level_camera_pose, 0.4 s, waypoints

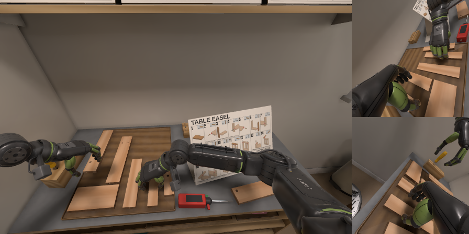R -97 577 283, -3 100 0, -100 -3 -6, 47, tips 15 16 125, 21 79 125, 4 79 125, -12 79 122, -28 82 110. L -321 460 301, -1 100 3, -59 2 -81, 60, tips 15 -10 125, 21 -84 125, 4 -84 125, -12 -85 122, -28 -87 109. Base. Head -13 38. Camera 637, 0 61 79, 100 0 0
R476644321497600500400497494047t500500500i500500500m500500500r500500500l500500500 L420615325499600503441502419060t500500500i500500500m500500500r500500500l500500500 B500500500 E500500

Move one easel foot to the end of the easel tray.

R476643329497600500400497495048t500499500 L420615325500600503441502419060
